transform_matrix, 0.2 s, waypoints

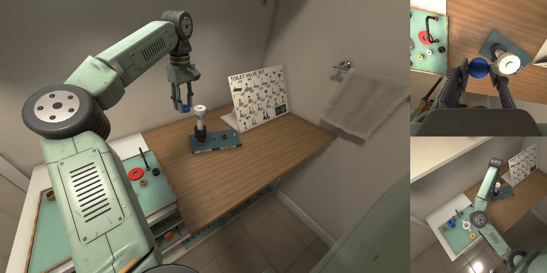R 726 -256 1051, -1 1 -100, 21 -98 -1, 42. Base. Camera 228 -45 1342, 65 -40 -64, -52 -85 0
matrix: 0.978 0.211 -0.010 0.726 0.211 -0.978 0.009 -0.256 -0.008 -0.011 -1.000 1.051; gripper: 0.042
base: 0.000 0.000 0.000

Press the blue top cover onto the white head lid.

matrix: 0.978 0.210 -0.001 0.734 0.210 -0.978 0.006 -0.305 0.000 -0.006 -1.000 1.064; gripper: 0.032
